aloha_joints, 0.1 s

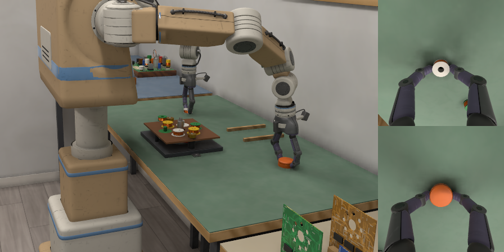R joints 92 20 -127 60 -51 13 -138, 522 -293 17, 13 1 -99, 9 -100 0, 40, tips 0 -28 145, 0 28 146. L joints 93 27 -128 64 -56 17 -144, 476 341 17, 0 0 -100, -9 -100 0, 32, tips 0 25 147, 0 -24 148. Torso joints 559. Base. Camera -310 -1436 543, 39 87 -30, 92 -40 3
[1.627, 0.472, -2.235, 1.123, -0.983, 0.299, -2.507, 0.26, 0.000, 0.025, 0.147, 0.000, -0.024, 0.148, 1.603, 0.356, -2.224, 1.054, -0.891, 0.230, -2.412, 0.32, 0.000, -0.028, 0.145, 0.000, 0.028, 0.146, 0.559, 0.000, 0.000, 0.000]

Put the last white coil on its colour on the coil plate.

[1.628, 0.472, -2.235, 1.123, -0.983, 0.298, -2.507, 0.13, 0.000, 0.015, 0.143, 0.000, -0.009, 0.142, 1.603, 0.355, -2.224, 1.054, -0.891, 0.230, -2.412, 0.20, 0.000, 0.007, 0.129, 0.000, -0.022, 0.117, 0.559, 0.000, 0.000, 0.000]
